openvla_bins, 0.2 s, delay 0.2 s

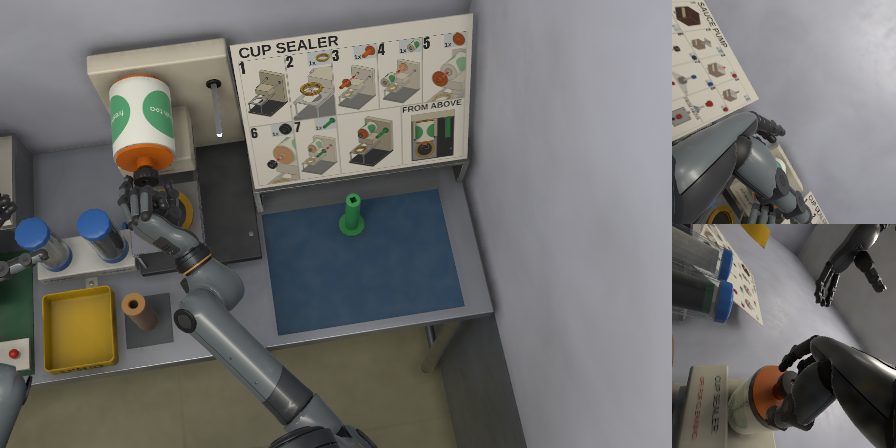R -320 -68 1302, -15 -92 36, -77 -12 -63, 34, tips 17 11 123, 27 81 125, 6 44 75, -13 40 66. L -459 6 1093, 73 -67 9, 66 67 -35, 96, tips 17 13 122, 29 -106 123, 6 -107 125, -18 -107 121. Base. Camera 2228, 1 -36 -93

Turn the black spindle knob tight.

102 129 121 128 128 128 91 128 128 128 128 127 128 128 128 128 128 128 128 129 128 128 128 128 128 255 128 128 128 128 128 128 128 128 128 128 128 128 128 128 128
